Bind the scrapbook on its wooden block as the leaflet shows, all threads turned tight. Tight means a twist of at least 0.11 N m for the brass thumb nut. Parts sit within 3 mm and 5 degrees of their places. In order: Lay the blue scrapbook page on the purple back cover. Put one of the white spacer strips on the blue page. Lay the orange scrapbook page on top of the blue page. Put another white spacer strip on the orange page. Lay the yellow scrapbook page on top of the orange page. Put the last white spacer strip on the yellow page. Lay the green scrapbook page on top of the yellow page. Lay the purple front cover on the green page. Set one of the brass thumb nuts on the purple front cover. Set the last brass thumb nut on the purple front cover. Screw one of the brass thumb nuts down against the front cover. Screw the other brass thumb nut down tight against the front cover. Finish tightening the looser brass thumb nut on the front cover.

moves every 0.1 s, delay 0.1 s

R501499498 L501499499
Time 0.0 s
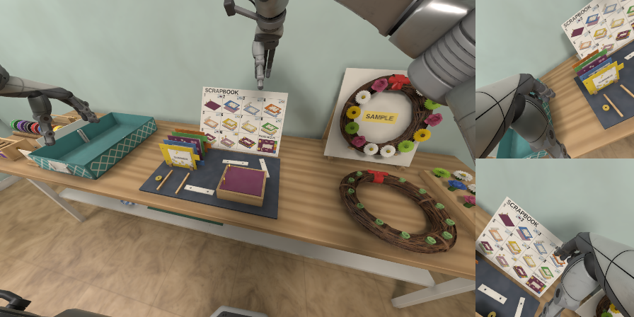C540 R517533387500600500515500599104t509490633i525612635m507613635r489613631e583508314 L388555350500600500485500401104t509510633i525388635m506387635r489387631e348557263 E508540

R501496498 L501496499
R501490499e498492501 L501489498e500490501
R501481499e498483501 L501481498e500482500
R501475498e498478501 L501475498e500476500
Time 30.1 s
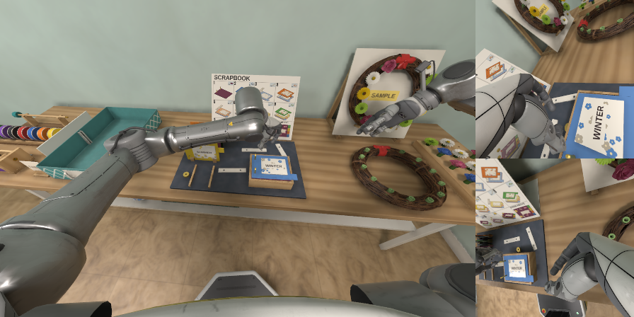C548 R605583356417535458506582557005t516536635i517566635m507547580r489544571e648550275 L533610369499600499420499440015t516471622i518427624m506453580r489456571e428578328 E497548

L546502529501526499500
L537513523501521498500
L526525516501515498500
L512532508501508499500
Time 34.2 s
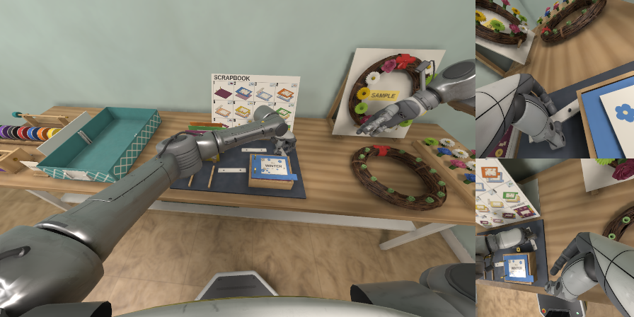C548 R604583356416535458506582557005t516536635i517566635m507547580r489544571e647550275 L554638383500600500403500477006t517466623i518434624m507453574r489456565e460581326 E497548

Lt501490497m500500497r500499497
hold
L499498499t501490497m500499497r500499498
L499494500
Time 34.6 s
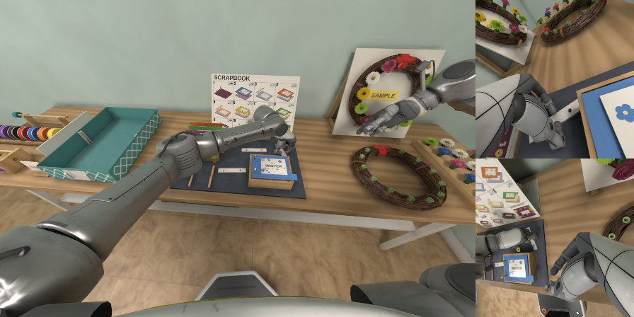C548 R604583356416535458506582557005t516536635i517566635m507547580r489544571e647550275 L554638383500600500403500477006t517466623i518434624m507453570r489455562e460581326 E497548

L499488502t501490496m500499498r500499498
L499480504
L499474505
L499466503t501491497m500499499r499499500
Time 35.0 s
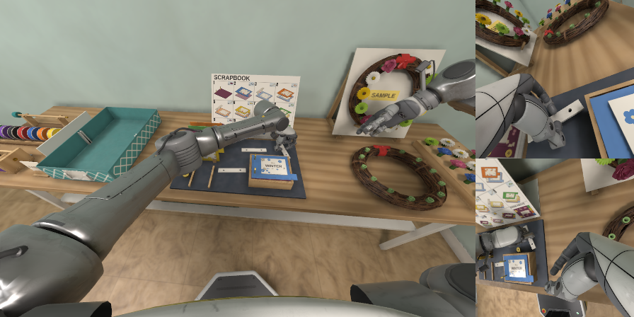C548 R604583356416535458506582557005t516536635i517566635m507547580r489544571e647550275 L554632385500600500403500477006t517465622i518434625m507452568r489454560e460578326 E497548

L496460498500501500500
L487459488500503500500
L476465478499506500500
R498498499501500500500 L464477468497509500500e456497505
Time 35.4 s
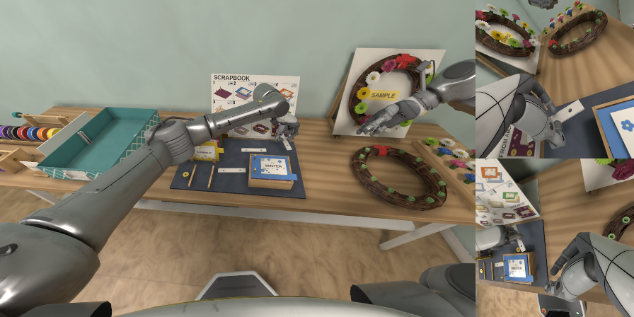C548 R604583356416535458506582557005t516536635i517566635m507547580r489544571e647550275 L550616383500600500402500480007t517465622i518434625m507451567r488454560e455572329 E497548

L456488461496511500500e447504500
L452494458496512500500t500491497i502510495e448508497
R499499498 L452495457496512500500t500491497e451508494
L454496458496512500500t500491497e455506492
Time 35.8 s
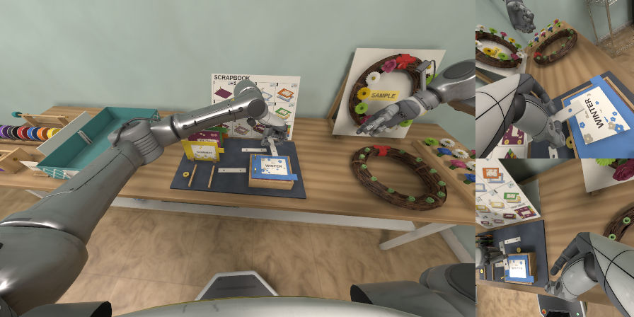C548 R604583356416535458506582557005t516536635i517566635m507547580r489544571e648550275 L533611367500600497400500495007t517465622i518434625m507451567r488454560e433573330 E497548

L458497462496511500500t500491497
L471505474496508501500t500491497
L485512487t500491497
L495510494t500491497
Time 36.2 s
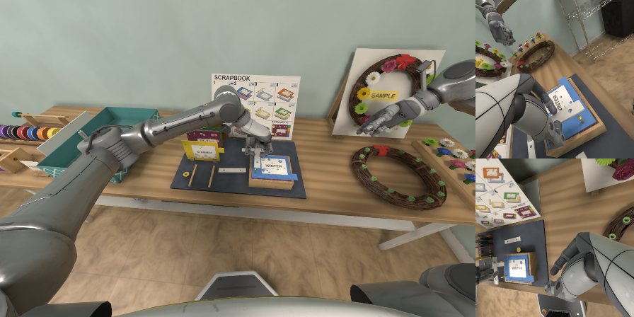C548 R605583356416536458506582558005t516536635i517566635m507547580r489544571e648550275 L518612354499600493400500508007t517465622i518434625m507451567r488454560e416576327 E497548

L498504497499501500500t500491497
Lt500491497
R498498498500500500500 Lt500491497
Lt500491497
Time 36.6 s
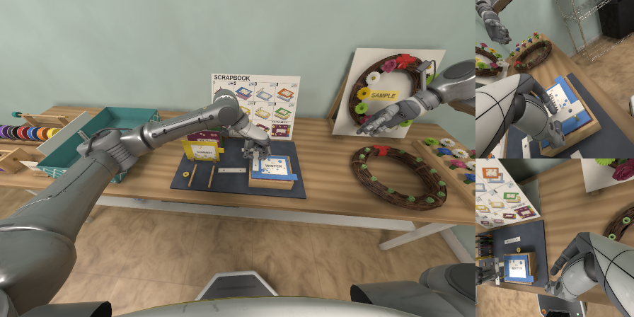C548 R605583356416535458506582557005t516536635i517566635m507547580r489544571e648550275 L517614353499600492400500509007t517465622i518434625m507451567r488454560e414577326 E497548

R499499499 Lt500491497
Lt500491497
Lt500491497
L500499499t500491497
Lt500491497
Lt500491497
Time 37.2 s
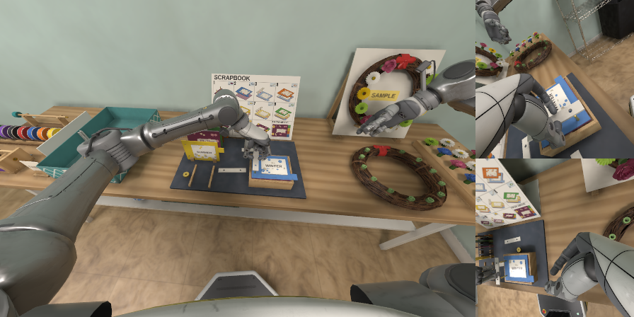C548 R605583356416535458506582557005t516536635i517566635m507547580r489544571e648550275 L517614353499600492400500509007t517465622i518434625m507451567r488454560e414577326 E497548

Lt500491497
Lt500491497
Lt500491497
L499501499500500499500t500491497
L499502499500499498500t500491497
L499503499500499497500t500491497
L499503499500499496500t500491497
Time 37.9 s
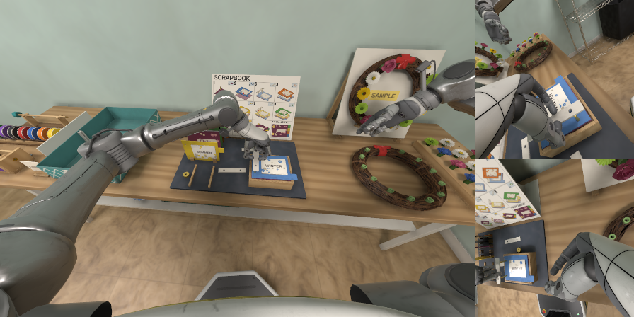C548 R605583356416535458506582557005t516536635i517566635m507547580r489544571e648550275 L517614353500600492400501509007t517465622i518434625m507451567r488454560e414578325 E497548

L498504499t500491497
L498504498500500498500t500491497
L500504498t500491497
L500504499t500491497
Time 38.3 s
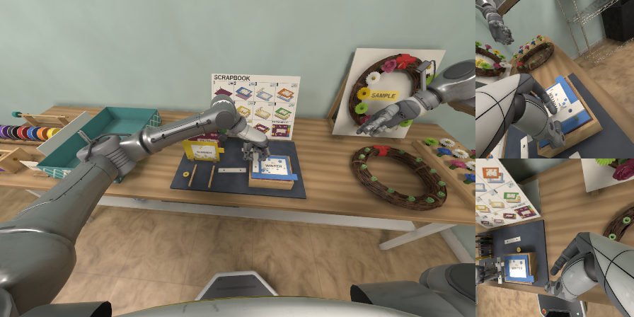C548 R605583356416535458506582557005t516536635i517566635m507547580r489544571e648550275 L517616353504600492400505508007t517465622i518434625m507451567r488454560e412581324 E497548

L499504499t500491497
L499504499t500491497
L499505499t500491497
L499505499t500491497
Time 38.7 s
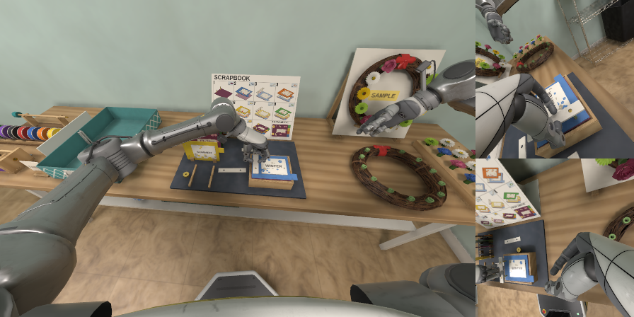C548 R605583356416535458506582557005t516536635i517566635m507547580r489544571e648550275 L518619353505600492400506508007t517465622i518434625m507451567r488454560e412582323 E497548

L499504499t500491497
L499504499t500491497
L499504499t500491497
L499504499t500491497
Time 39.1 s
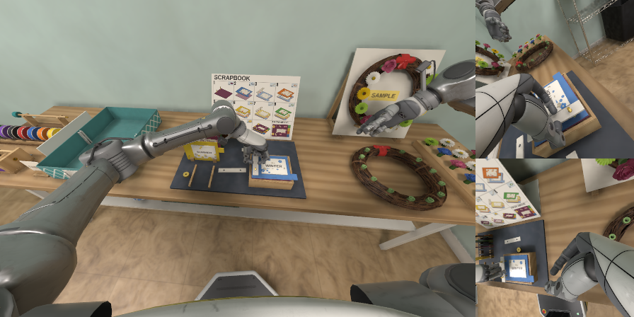C548 R605583356416535458506582557005t516536635i517566635m507547580r489544571e648550275 L518621353505600492400506508007t517465622i518434625m507451567r488454560e413583323 E497548

L499504499t500491497
L499505499t500491497
L499504499t500491497
L499504499t500491497
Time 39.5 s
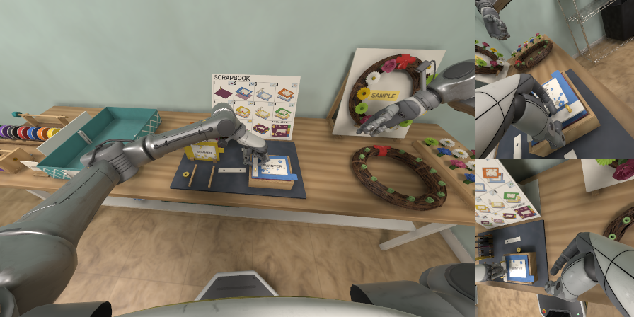C548 R605583356416535458506582557005t516536635i517566635m507547580r489544571e648550275 L518623353505600492400505508007t517465622i518434625m507451567r488454560e413585322 E497548

L499503499t500491497
Lt500491497
Lt500491497
Lt500491497
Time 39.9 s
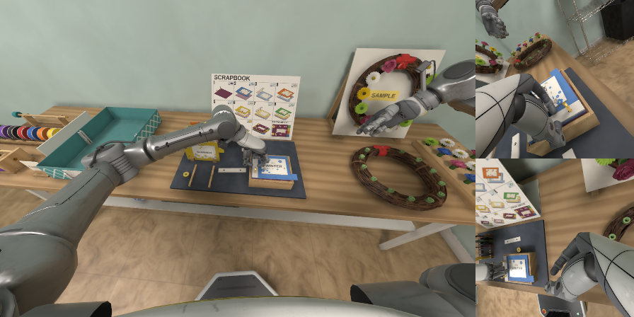C548 R605583356416535458506582557005t516536635i517566635m507547580r489544571e648550275 L517625353505600492400506508007t517465622i518434625m507451567r488454560e413585322 E497548

Lt500491497
Lt500496499i501505498
Lt500500499i500501500
Lt500501500i500499500
Lt500501500
Lt500502500i500498500
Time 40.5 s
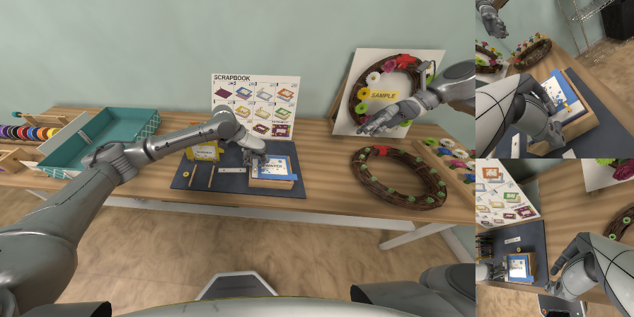C548 R605583356416535458506582557005t516536635i517566635m507547580r489544571e648550275 L517625353505600492400506508007t517466622i518434625m507451567r488454560e413585322 E497548

Lt499504500i499496499m500501505r500502504
Lt499506500i499494499m500502508r500501506
Lt499504500m500501509r501501506
Lm500500506r501501506
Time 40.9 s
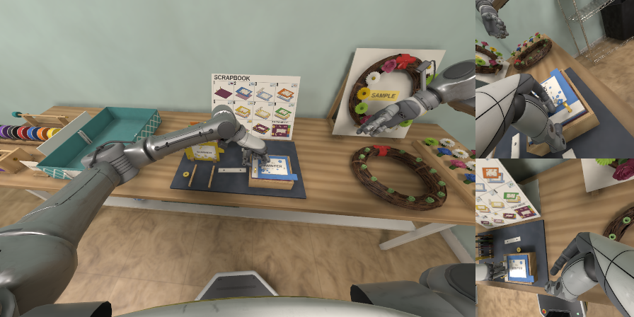C548 R605583356416535458506582557005t516536635i517566635m507547580r489544571e648550275 L517625353505600492400506508014t516470622i518429624m507453573r488455565e413585322 E497548

Lm500500505r501501505
hold
Lr500501502
Lm500500501
hold
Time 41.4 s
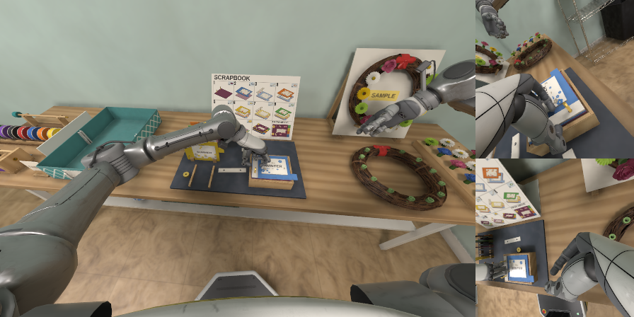C548 R605583356416535458506582557005t516536635i517566635m507547580r489544571e648550275 L517625353505600492400506508016t516471622i517427624m507453580r490457571e413585322 E497548

L499495498
L499486498
L497475499
L493466498500500501500
R493499501502500500500 L481459496501498501500
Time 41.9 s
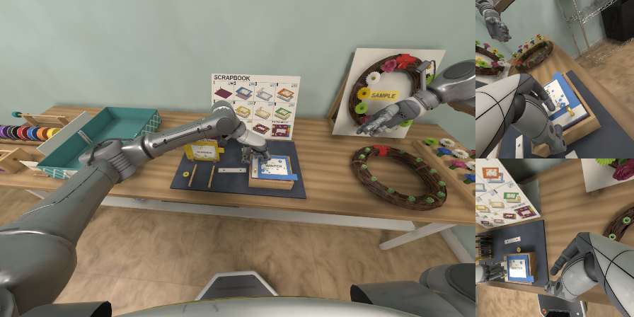C548 R605583356416535458506582557005t516536635i517566635m507547580r489544571e648550275 L517619353505600492400506508015t516471622i517427624m507453580r489457572e412583323 E497548

R483500505504500499500 L465456494503497502500
R467501510508499498500 L452455493504497502500i500501500
R452502516513499497500 L447456492504496502500
R443503520515500497500 L444461494503496502500
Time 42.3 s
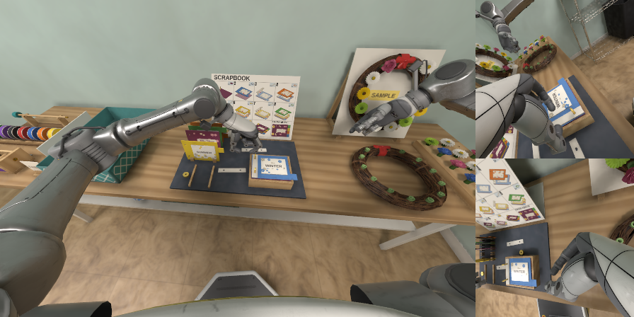C548 R597584359417539460506578562005t516536635i517566635m507547580r489544571e647551276 L504601351503600496400503505015t516471622i518427624m507453580r489457572e400572322 E497548

R439504521516500497500 L441468497502497502500
R439504522517500497500 L437476501501497502500
R438504522517500497500 L434483504500497501500
R439504521517500497500 L433488504499497501500
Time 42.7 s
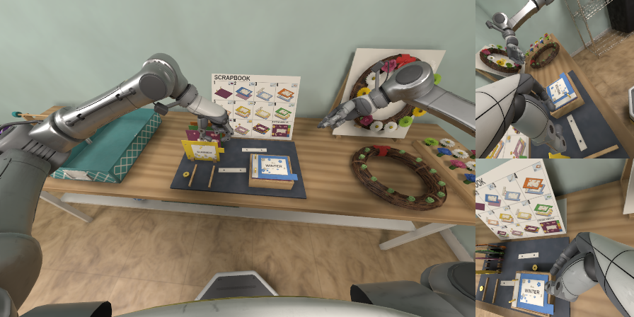C548 R573586369420551469509561578005t516536635i517565635m507547580r489544571e644556284 L479587351501600501400501499015t516471622i518427624m507453580r489457572e381563312 E497548

R438504522517500497500e480510532 L431489505499497501500e465485466
R438504522517500497500e477508533 L432490505499497500500e469486467
R438505521517500497500e474509534 L434490505499497500500e474488469
R438505521517500497500e471509535 L445492504e482490476
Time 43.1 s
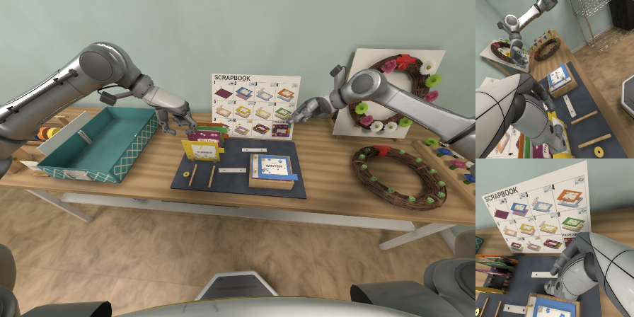C548 R548589380423561481510540591005t516536635i517565635m507547580r489544571e637560296 L451582353501600501400501494015t516471622i518427624m507453580r489457572e365557297 E497548

R439505522517500497500 L462494503500499501500
R440505522517500497500 L479497501500499501500
R440506521517500497500 L492498500
R441507520516500497500
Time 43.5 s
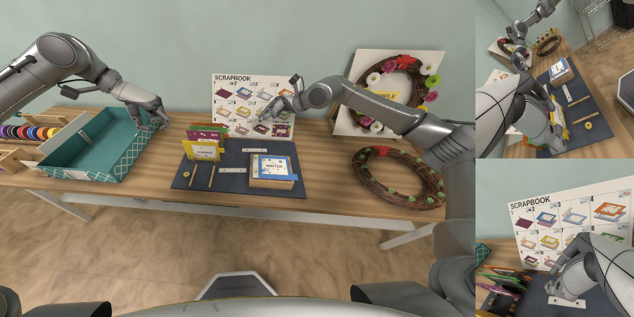C548 R522592390426567496510517598005t516536635i517565635m507547580r489544571e624564311 L434580355501600501400501492015t516471622i518427624m507453580r489457572e359554289 E497548

R444509518514500497500
R451512515511500498500
R462517509507500499500
R474520505
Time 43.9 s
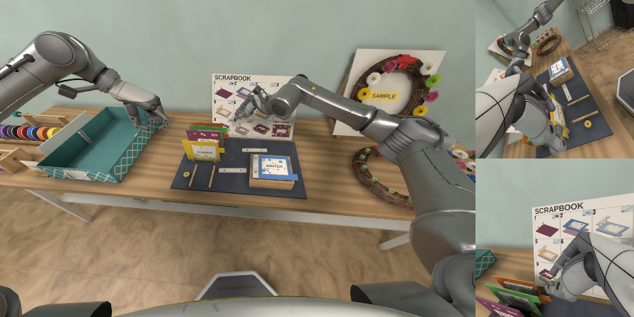C548 R498596399428569508509497600005t516536635i517565635m507547580r489544571e606568323 L434580355500600500400500492015t516471622i518427624m507453580r489457572e359554288 E497548

R481518503 L501499498
R488513501
R494506499
L501499499
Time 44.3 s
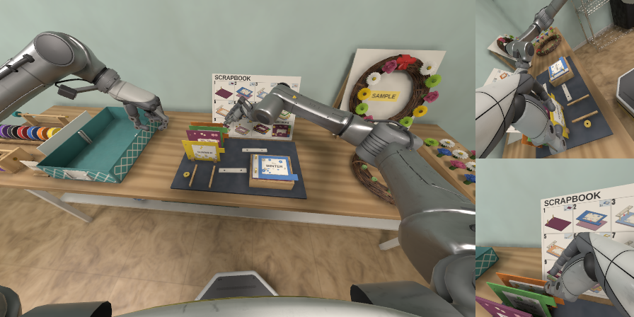C548 R489604401428569510509495599005t516536635i517565635m507547580r489544571e598573326 L434580355500600500400500492015t516471622i518427624m507453580r489457572e359554288 E497548

hold
hold
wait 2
R503499499 L502499499
hold
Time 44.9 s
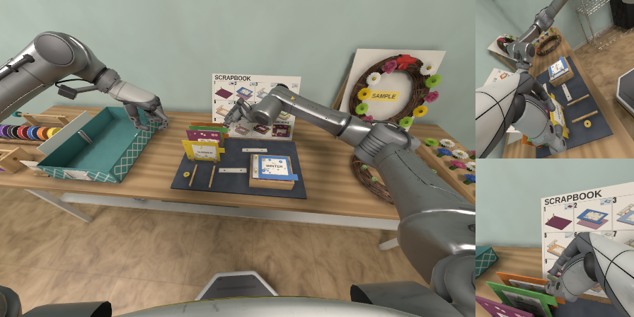C548 R488604401429569510509495599005t516536635i517565635m507547580r489544571e598574326 L434580355500600500400500492015t516471622i518427624m507453580r489457572e359554288 E497548

R502499499 L502499499
hold
hold
R497503500
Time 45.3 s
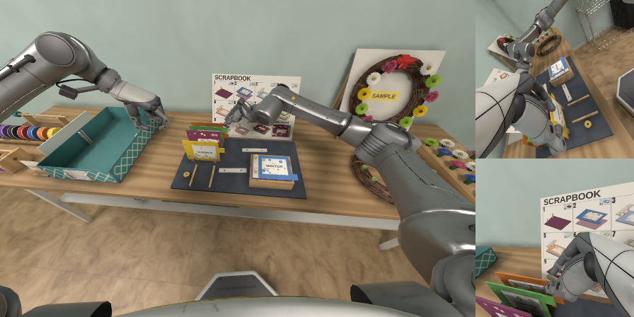C548 R489604401429569510509495599005t516536635i517565635m507547580r489544571e598574326 L434580355500600500400500492015t516471622i518427624m507453580r489457572e359554288 E497548

R492507500
R490509500
R490509500
R492508500
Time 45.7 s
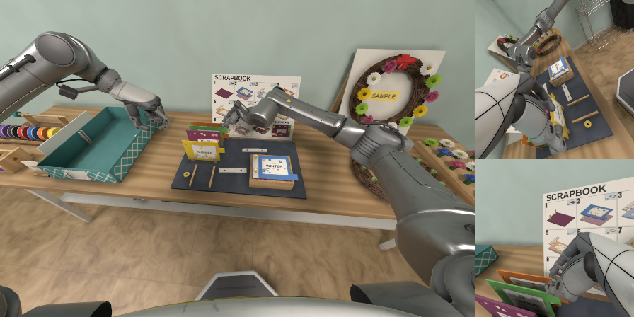C548 R486608402429569510509495599005t516536635i517565635m507547580r489544571e595575327 L434580355500600500400500492015t516471622i518427624m507453580r489457572e359554288 E497548

R493507499
R496503499
hold
Rt500498500
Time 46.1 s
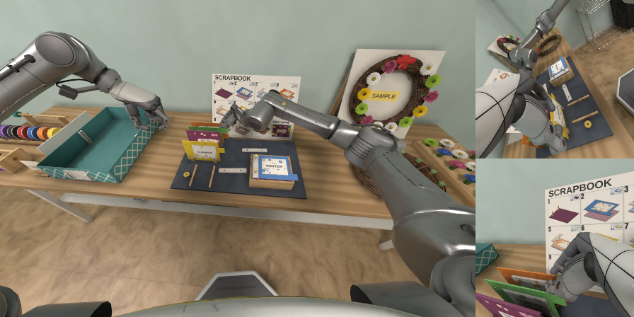C548 R483610402429569510509495599003t516537634i517565635m507547580r489544571e593577328 L434580355500600501400500492015t516471622i518427624m507453580r489457572e359554289 E497548

Rt500497500
Rt500500501i500499500
Rt500503500i500496500
hold
Rt501505500i500496500
Ri500496500
Ri500495500
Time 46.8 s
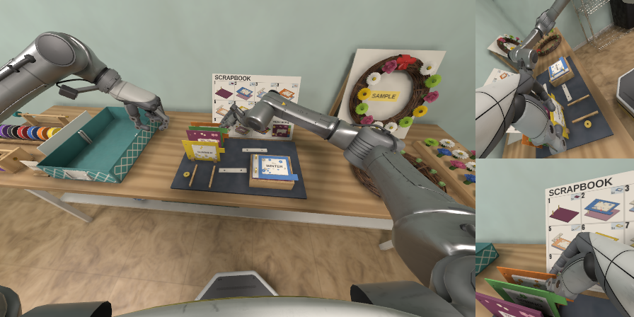C548 R483610402429569510509495599000t517541634i517562635m507547580r489544571e592577328 L434580355500600500400500492015t516471622i518427624m507453580r489457572e359554288 E497548

R501499498501500500500t501504500i500501500
Rt500504499i501495498
Rt501511496i502487495m500500497r500500497
Rt502517492i504479491
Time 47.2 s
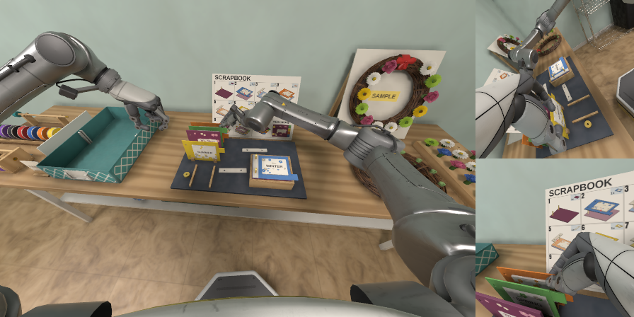C548 R483610402429569511509494599000t518545634i517561636m507547580r489544571e593578327 L434580355500600500400500492015t516471622i518427624m507453580r489457572e359554288 E497548

Rt502518492i504479491m500500496r500500497
Rt502518492i503479491m500500497r500500497
Rt502518492m500500497r500500497
Rt502518492m500500497r500500497
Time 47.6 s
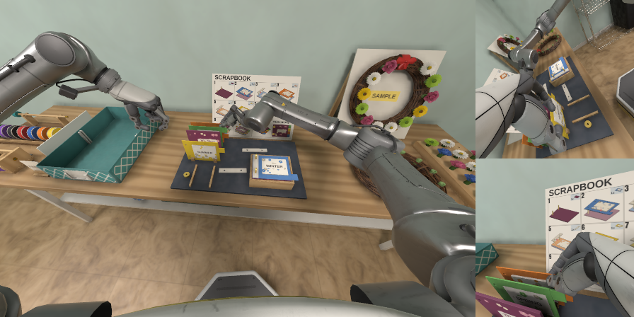C548 R483610402429569511509494599000t518546633i518559635m507547576r489544568e592578327 L434580355500600500400500492015t516471622i518427624m507453580r489457572e359554288 E497548

Rt502518492m500500497r500501497
Rt502518492m500500497r500501497
Rt502518492m500500497r500501497
Rt502518492m500500497r500501497
R501497499t502518492m500500497
R501487498t502518492m500501498r500501499
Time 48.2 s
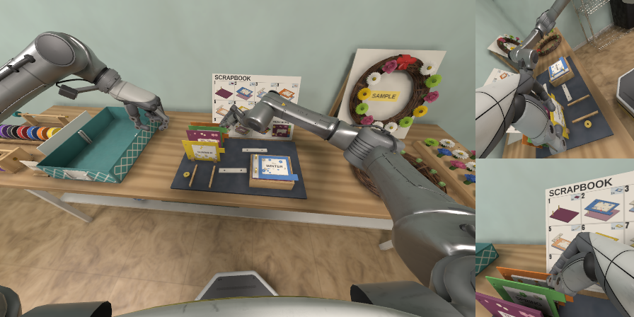C548 R483610402429569511509494599000t518546633i518559635m507548570r489545562e593578327 L434580355500600500400500492015t516471622i518427624m507453580r489457572e359554288 E497548

R503474497t502518492m500501498
R514459496t502519492
R524450496t502519492i504481492
R530444497t502519492
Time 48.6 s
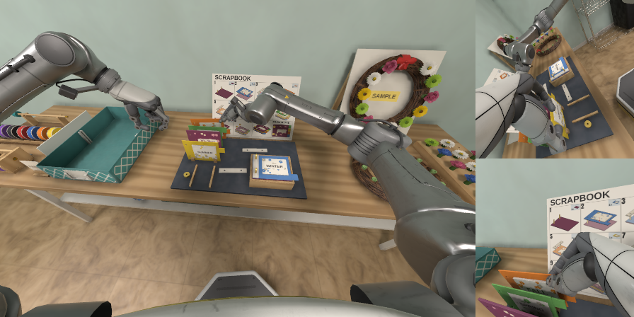C548 R485601401429569511510494599000t518545633i518558635m507549568r489546561e595572328 L434580355500600500400500492015t516471622i518427624m507453580r489457572e360554288 E497548

R533443497499500500500t502519492
R537445495496500500500t502519492
R539451492492500500500t502519492
R539473488484501501500t502519492
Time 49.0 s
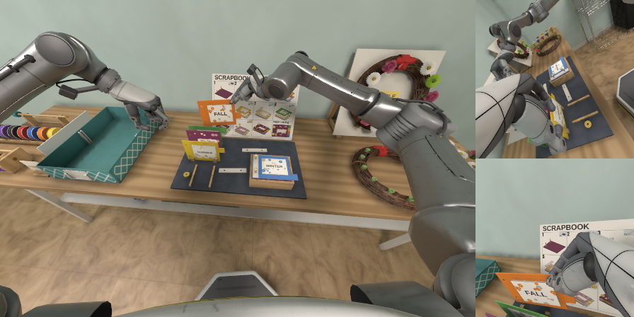C548 R498577400429570510510496599000t518545633i518558635m507549568r489546561e606558325 L434580355500600500400500492015t516471622i518427624m507453580r489457572e359554288 E497548

R537498483476502501500t502519492
R534513482472502501500t502519492
R532519482471501500500t502519492
R531521481470501500500t502519492
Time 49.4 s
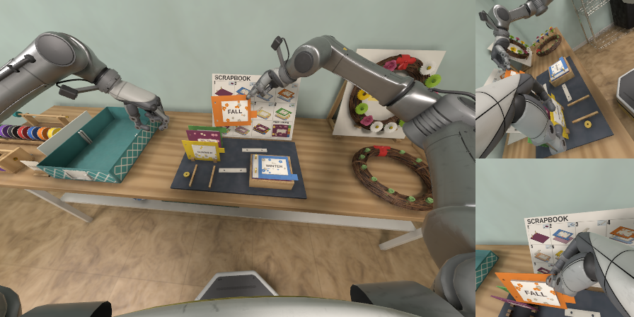C548 R514573393428569491513526596000t518545633i518558635m507549568r489546561e614552321 L434580355500600500400500492015t516471622i518427624m507453580r489457572e359554289 E497548

R531522480470502501500t502519492
R531522480471502501500t502519492
R531522480471502500500t502519492
R531523480470502500500t502519492
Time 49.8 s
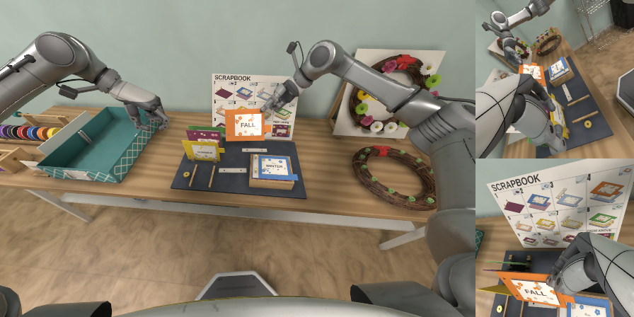C548 R526582384426558465515563576000t518545633i518558635m507549568r489546561e617556318 L434580355500600501400500492015t516471622i518427624m507453580r489457572e359554288 E497548

R531524480470501500500t502519492
R531523480471501500500t502519492
R531524479471502500500t502519492
R530524479470502500500t502519492
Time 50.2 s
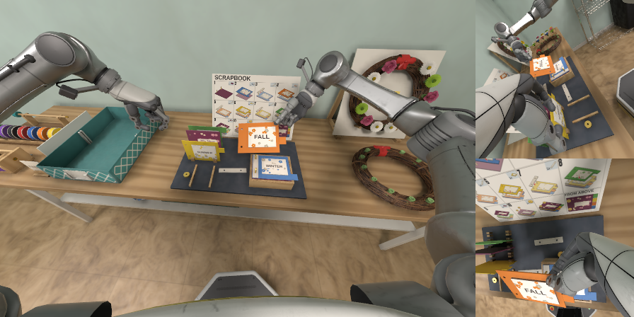C548 R539591375425539447516589542000t518545633i518558635m507549568r489546561e619560316 L434580355500600500400500492015t516471622i518427624m507453580r489457572e359554288 E497548

R529525479471502500500t502519492
R522527484478501500500t502519492
R514528489486500500500t502519492
R507526493493500500500t502519492
